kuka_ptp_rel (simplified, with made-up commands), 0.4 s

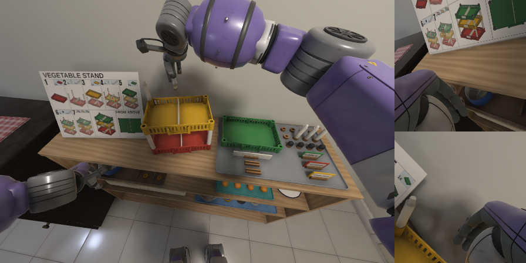R joints 105 14 -84 82 59 -76 58, 572 49 268, 3 0 -100, 98 20 3, 37, tips 15 21 124, 24 72 125, 6 73 125, -10 40 66. L joints 73 84 -104 137 17 -76 114, 305 345 42, 0 0 -100, -77 -64 0, 26, tips 15 -26 124, 24 -67 125, 6 -67 126, -10 -40 66. Torso joints 517. Base. Head -4 50. Camera 106 -6 529, 64 -5 -76, -7 -100 0

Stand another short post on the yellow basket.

R: PTP_REL {A1 -3.36, A2 16.60, A3 0.61, A4 13.83, A5 0.25, A6 2.61, A7 -3.08}
R: GRIP(37.0)
L: PTP_REL {A1 -0.17, A2 -0.20, A3 -0.15, A4 -0.24, A5 -0.06, A6 0.07, A7 0.09}
L: GRIP(26.0)
SET_torso({t1 1.0})
